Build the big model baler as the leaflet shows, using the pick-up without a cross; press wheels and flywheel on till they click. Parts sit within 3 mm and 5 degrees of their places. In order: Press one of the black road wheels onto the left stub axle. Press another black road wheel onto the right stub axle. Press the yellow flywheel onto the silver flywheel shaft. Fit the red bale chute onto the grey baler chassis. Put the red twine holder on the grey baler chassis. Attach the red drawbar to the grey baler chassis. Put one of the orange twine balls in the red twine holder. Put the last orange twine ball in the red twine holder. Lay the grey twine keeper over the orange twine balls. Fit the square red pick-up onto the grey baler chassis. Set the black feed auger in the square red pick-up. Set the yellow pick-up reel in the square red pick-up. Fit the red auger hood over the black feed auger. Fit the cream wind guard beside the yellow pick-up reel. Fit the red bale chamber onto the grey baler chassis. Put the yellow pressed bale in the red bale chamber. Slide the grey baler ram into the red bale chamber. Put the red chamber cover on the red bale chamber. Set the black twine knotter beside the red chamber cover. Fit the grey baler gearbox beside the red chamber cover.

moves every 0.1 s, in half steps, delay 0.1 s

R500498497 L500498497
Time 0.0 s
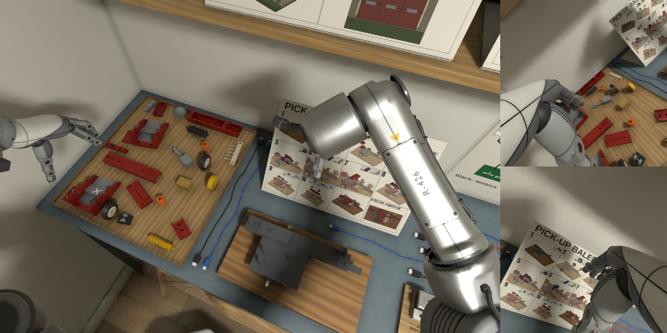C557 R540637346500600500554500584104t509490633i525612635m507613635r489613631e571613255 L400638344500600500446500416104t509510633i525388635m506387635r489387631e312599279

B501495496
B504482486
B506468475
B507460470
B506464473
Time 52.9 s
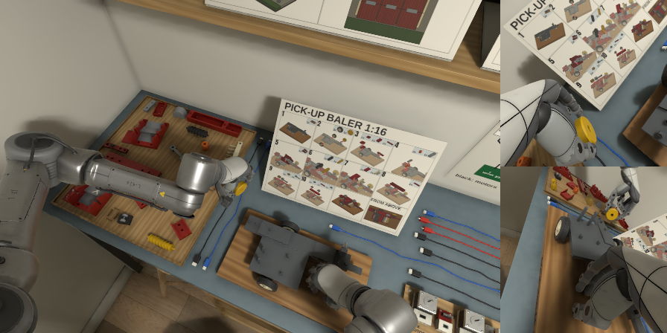C557 R542705287501600500441501581019t516532633i524565634m506569634r489571631e589659186 L494692353499600501426500432024t514477634i517421635m507453571r489456562e389631342

Rt500504500 L595472451500546500500t505457484
L595472451500546500500t505457484m500499499r500498499
L595474451499546499500t505457484m500499499
L595478451499544499500t505457484e585480518
L595484451499544499500t505457484
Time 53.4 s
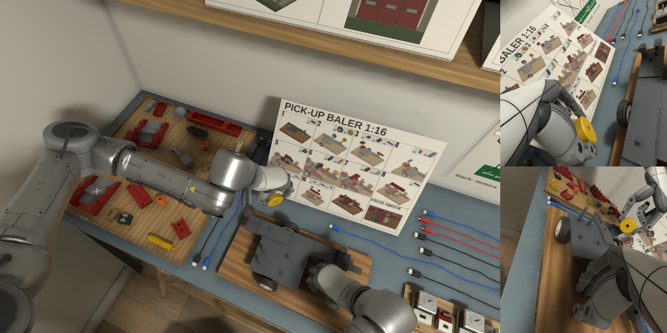C557 R542705287501600500441501581019t516532633i524565634m506569634r489571631e589659186 L518685340499600501405500468025t514477634i517421635m507451568r489453560e409628347

L595492451499546499500t505457483
L597502450499546499500t505457483
L597508450500546500500t505457484
L597512450500546500500t505457484
L594514453499544499500t505457483
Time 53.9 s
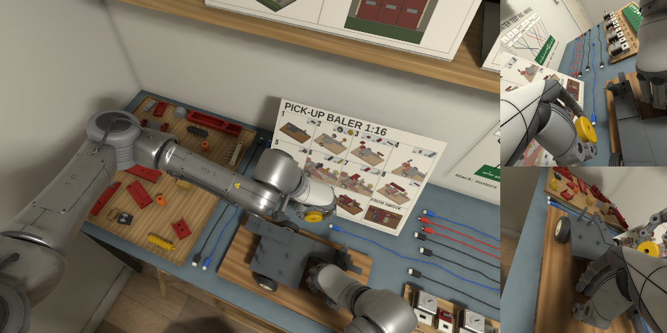C557 R542705287501600500441501581019t516532633i524566634m506569634r489571631e589659186 L543685327499600501400499509025t514477634i517421635m507451567r489453560e435624347

Rt500504500 L582518458499540499500t505457483
L565520467499532499500t505457483
L541520479500520497500t505457483
L520518492500510497500t505457483
L506512500t505457483
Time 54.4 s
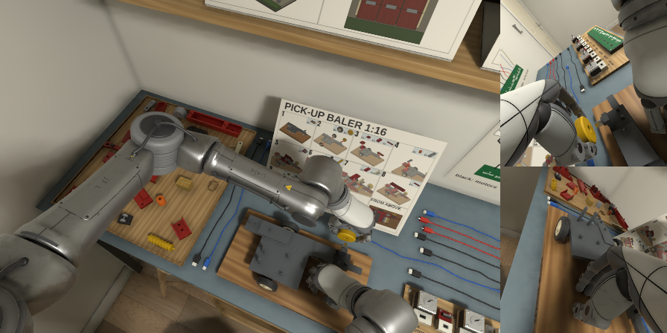C557 R542705286501600500441500581018t516533633i524566634m506569634r489571631e589659186 L560689318500600501407500536025t514477634i517421635m507451567r489453560e452624343

L501504501t505457483
Lt505457483
Lt505457483
Lt505457483
L499502501499498501500t505457483
L499504501497498503500t505457483
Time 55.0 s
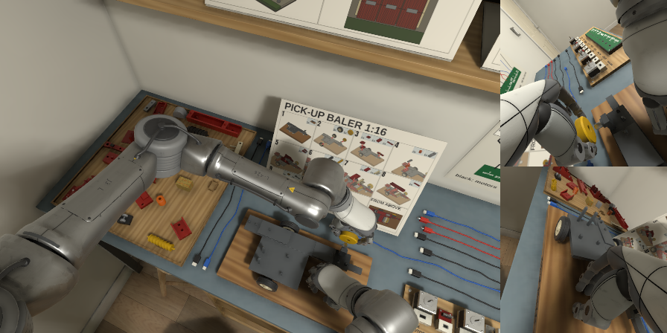C557 R542705286501600500441500581018t516533633i524566634m506569634r489571631e589659186 L560690318500600500407500536025t514477634i517421635m507451567r489453560e452624342

L499504501494498503500t505457483e506494500
L497504500494498503500t505457483
L494502494494498503500t505457483
L493502490t505457483
L494502489t505457483
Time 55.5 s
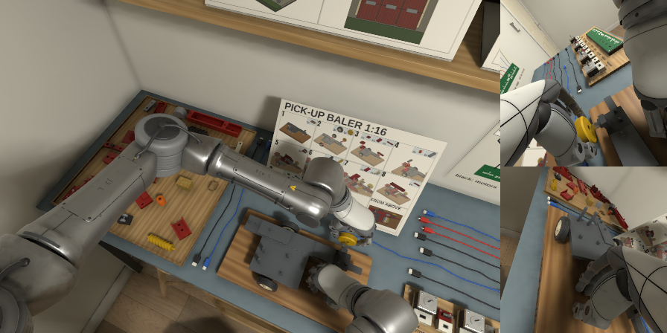C557 R542705286501600500441500581018t516533633i524566634m506569634r489571631e589659186 L559691316498600496406500535025t514477634i517421635m507451567r489453560e452623342

L496502490t505457483
Lt505457483
Lt505457483
Lt505457483
Lt505457483
L499500499t505457483
L497500494t505457483
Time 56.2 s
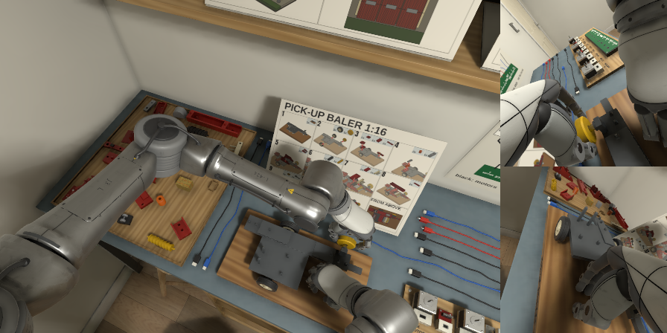C557 R542705286501600500441500581018t516533633i524566634m506569634r489571631e589659186 L559691315498600496406499535025t514477634i517421635m507451567r489453560e452624342

L494500489t505457483
L492500486t505457483
L492500483t505457483
L492500483t505457483
L490500479t505458483
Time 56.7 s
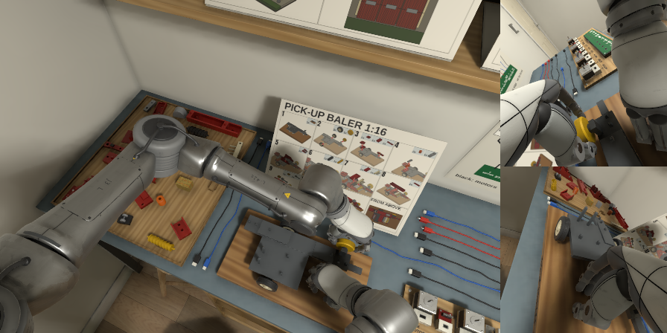C557 R542705287500600500441501581018t516532633i524566634m506569634r489571631e589659186 L557691312498600497406499535025t514477634i516420635m507451567r489453560e451625343

Lt505458483
L496500487t505458484
L499500496t504458484
L503500503t504458484
L504500507t505458484
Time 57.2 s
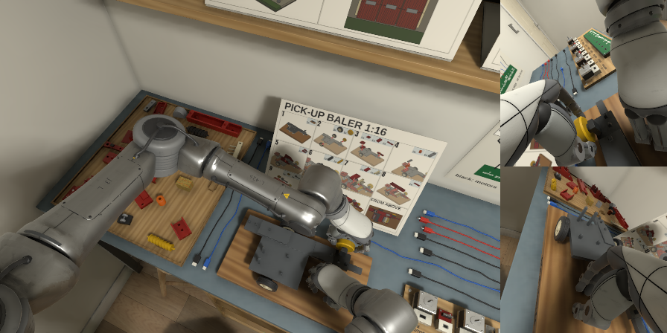C557 R542705287501600500442501581018t516533633i524566634m506569634r489571631e589659186 L557691313498600497406499535025t514476634i516420635m507451567r489453560e451625343

L504500507t505458484
Lt505458484
L503500506t505458484
R499538496 Lt505458484
Lt505458484
L501500501t505458484
Lt505458484
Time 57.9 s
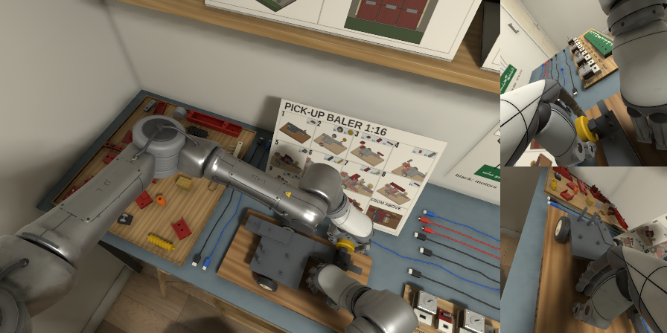C557 R542705286501600500441500581018t516533633i524566634m506569634r489571631e589659186 L557691313498600496406499535025t514476634i517420635m507451567r489453560e451625343

Lt505458484
Lt505458484
L501500501t506458484
Lt506458484
Lt506458484
Lt506458484
Lt505462487i505541485
L501500504t502482496i502520496
L503500506t500501500i499500500
L503500506i499499500
Li500499500
Lt500499500i500499500
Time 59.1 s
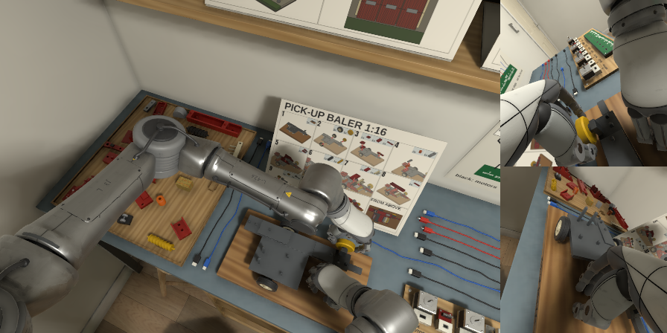C557 R542705286501600500441500581018t516533633i524566634m506569634r489571631e589659186 L558691313498600496406499535028t514479634i517418635m507451567r489453560e452625343

Lt500500499i500498500
Lt499504500i499494500m500501502r500501502
Lt498510500i499491500m500501506r500502505
Lt499508500i500494500m500501506r500503507
Lt499503500i500498500m500500507r500502507
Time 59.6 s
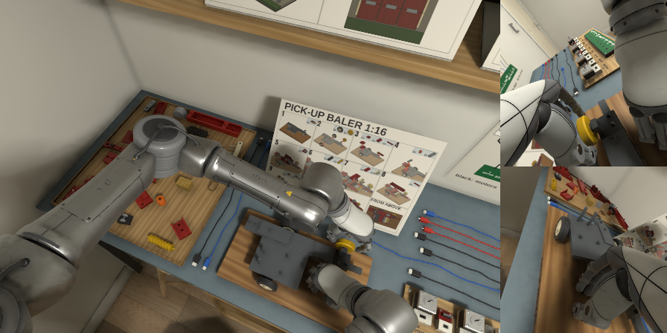C557 R542705286501600500441500581018t516533633i524566634m506569634r489571631e589659186 L558691313498600496406499535038t513486634i516410636m507452571r489455564e452624343

Li500502500m500500506r500501505
Lm500500505r500500503
L499500501m500500503r500500502
Li500501500
Lm500500501
L501500501
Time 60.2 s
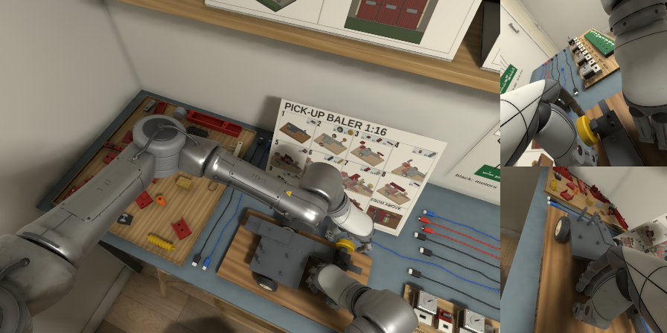C557 R542705286501600500441500581018t516533633i524566634m506569634r489571631e589659186 L558691313498600496406499535038t512487634i516412636m507453580r489457571e451624343

hold
hold
L499488501
L499476501
L499468501
L500470503
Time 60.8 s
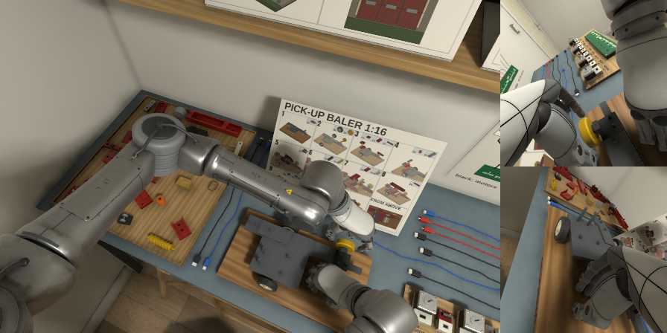C557 R542705286501600500441500581018t516533633i524566634m506569634r489571631e589659186 L558688313498600496406500535038t512487634i516412636m507453580r489457571e451622343

L500482503
hold
L500500500
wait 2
Lt500502501i501496501m500501505
Lt498509501i503488501m499495524
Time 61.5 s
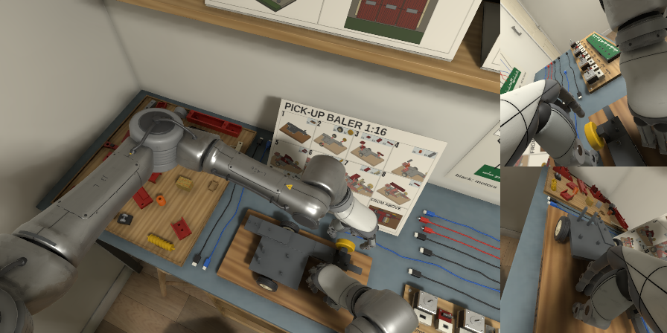C557 R542705286501600500441500581018t516533633i524566634m506569634r489571631e589659186 L558684313498600496406499535039t512487634i517411636m507453581r489457571e451621344

Lt497517500i506484500m498477544
Lt497519499i506481499m498443547
Lt498514498i506487498m498442529
Lm503464508
Li502498500m503484500
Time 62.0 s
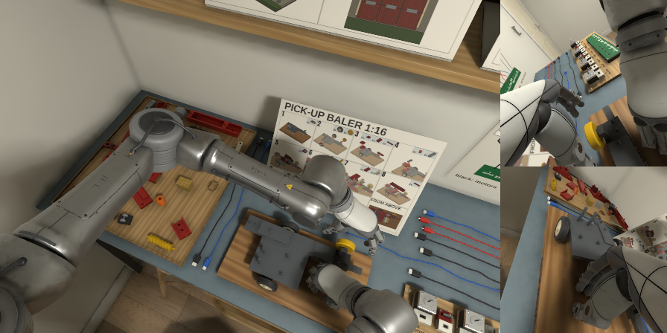C557 R542705286501600500441500581018t516533633i524566634m506569634r489571631e589659186 L558684313498600496406499535102t509509633i525388635m505394636r489457571e451621344

Lm502494500
hold
Rt500504500 L496498501500502500500t501495501i500503501m500502500
R499534496t500502501i500503501m500502501r500501500 L477482505500514500500t501492501i500507501m500506500
R499530496t499497501i501506501m500504501r500503500 L453466510501526501500t502490501i500510501m500510500
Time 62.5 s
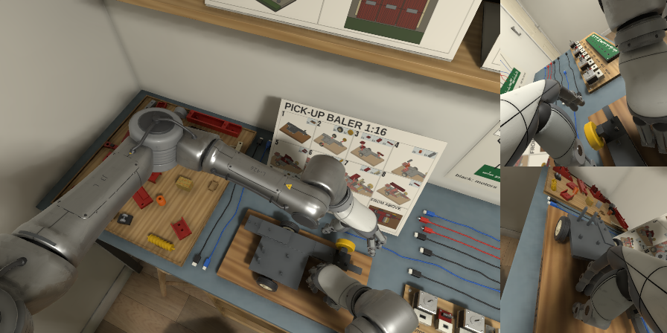C557 R542705286501600500441500581018t516533633i524566634m506569634r489572631e589659186 L556683313498600496408499538098t509505634i525391636m507391636r489457571e450619344

R499520496t499494501i501508501m500505501r500503500 L426462514501540501500t502490500i500510500m500511500
R497508497t499493501i501509501m500505501r500503500 L405470515503552503500t502490500i500509499m500511500
R499496499t498491502i501509502m500506502 L394480515503560503500t502490500i500509500m500510500
R503482497503498500500t498490502i500509502 L387490513501562504500t502490500i500510500m500511500
R514464497503496500500m500504501 L384496513501562504500t502490500i500510500m500511500
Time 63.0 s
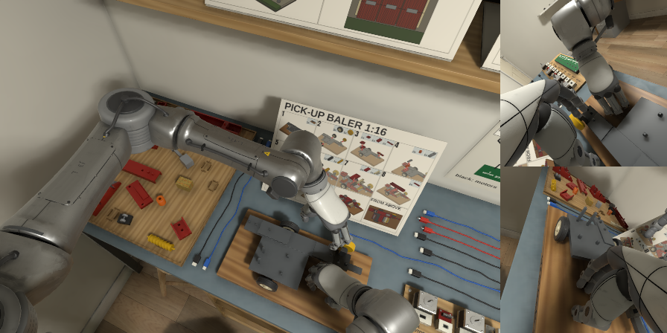C557 R542704286500600500441500581034t514526634i525576636m506576636r489575631e590658186 L533677318497600501434497575065t512489634i525407636m507408636r489457571e435612350

R530450499500492500500t500499500i500501500m500501500r500501500 L383498512503564503500t501497500i500509500m500505500e446488508
R551444500500486500500t500499499i500501499m500503499r500504500 L384502513503564503500t500497500i500503500m500504500
R569440502500480500500m500502499 L385506515501564504500i500501500
R585444504500476500500t500499500i500501500 L385512515501562504500t501487498i500505499m500508498r500500498
R593450506499474501500 L387518513503562503500t500499500i500501500m500501500r500500501
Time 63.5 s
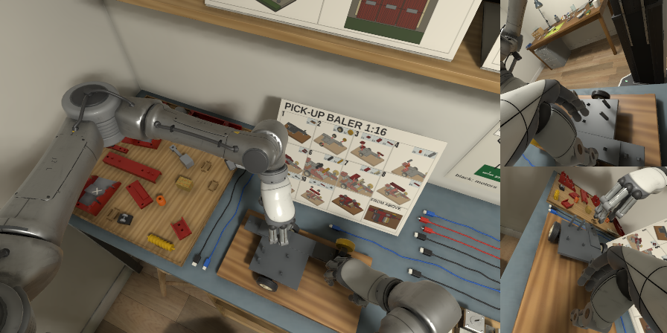C557 R557690287501600501430500572039t514523634i525579635m506579635r489579631e599642186 L504678322498600506483494598048t513481634i525416635m507417635r489457571e419610351

R599456506499474501500 L387526513504562501500r500500501e453498498
R600458505499474501500 L387530513504562501500t499505501e455498497
R600464505500474500500 L387532513503560503500e451500495
R598466505500474500500 L388534515503560503500e449502494
R592470505500474500500 L388536515503560500500e446500491
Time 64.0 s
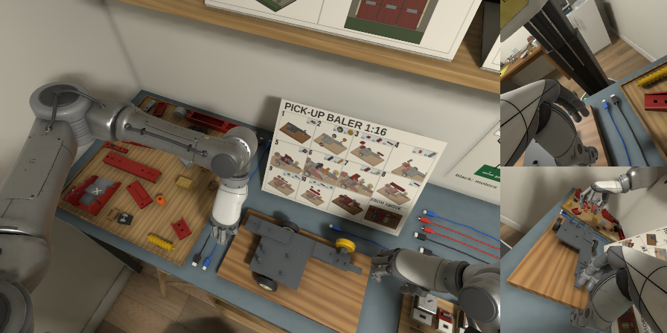C557 R583680288499600501416499554039t514523634i525579635m506579635r489579631e603629190 L476685326503600509536491593050t513482634i525416636m507416636r489457571e405609350

R582474503499476499500 L388536515503560500500e442496490
R564484502499482499500 L388534515503560500500
R544494502499488499500 L391534515503558500500
R523500500 L407534511503550500500
L429530508503538500500
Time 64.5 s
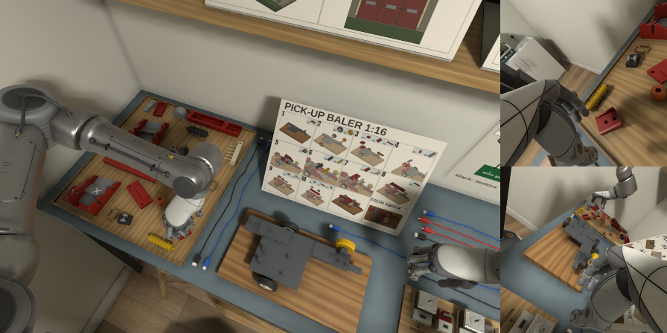C557 R597677289499600501409499541039t514523634i525579635m506579635r489579631e604626197 L450694330509599507576488564050t513482634i525416636m507416636r489457571e388608346

L459518504501522501500
hold
hold
L499500499500500500500
hold
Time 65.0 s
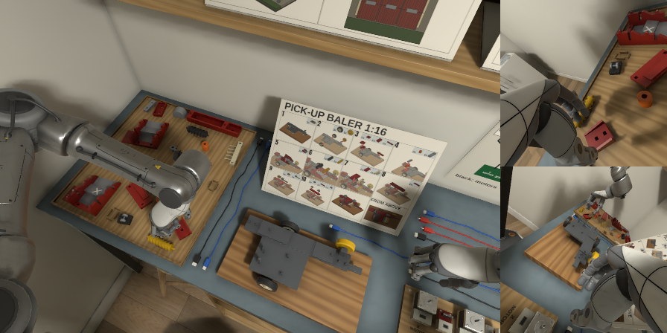C557 R598677289499600500409499541039t514523634i525579635m506579635r489579631e604626197 L445697331510599506582488556050t513482634i525416636m507416636r489457571e385608345

hold
L500498497
hold
L500498497
R499500499 L499498496
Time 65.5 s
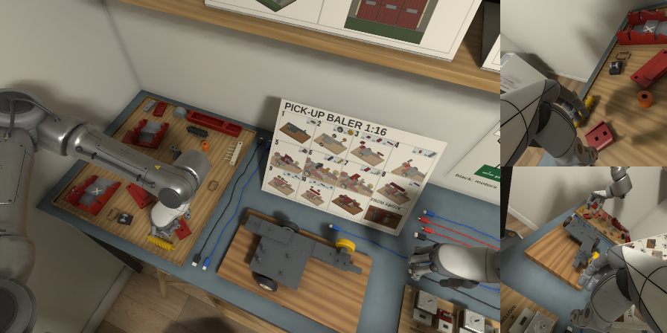C557 R598677289499600500409499541039t514523634i525579635m506579635r489579631e604626197 L445697331510599506582488556050t513482634i525416636m507416636r489457571e385608345

L499498496
hold
R499498499
hold
L497508503
L496524510
L494538514501500499500
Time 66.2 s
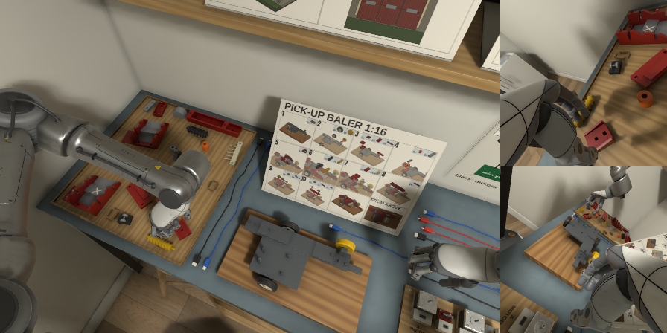C557 R597677289499600500409499541039t514523634i525579635m506579635r489579631e604626197 L445699332510599506582488556050t513482634i525416636m507416636r489457571e385610345

L494544517
L494540511t501495500i500504500m500504500
L497526506t501492500i500508500m500507500
L499512499t501494500i500510500
Lt501495500i500506500m500506500
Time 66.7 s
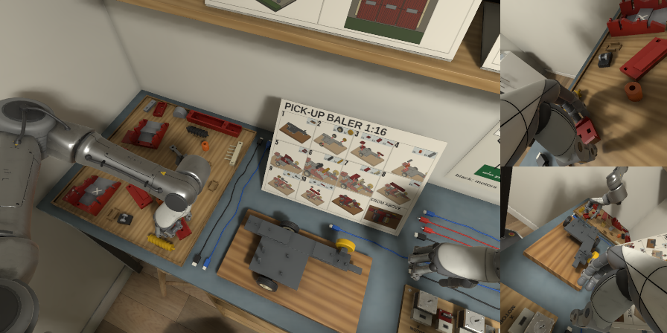C557 R597677289499600500409499541039t514523634i525579635m506579635r489579631e604626197 L444707335510599507582488556038t514477634i526422636m507422636r489457571e386614345

L500500497t500493499i500504499m500504499
L499502499t502475493i499511497m500511496r500500497
Lt504460485i498519494m499517493
Lt505457482i497521493m499520492r500500497
Lt505457482i497523493m499521492r500500497
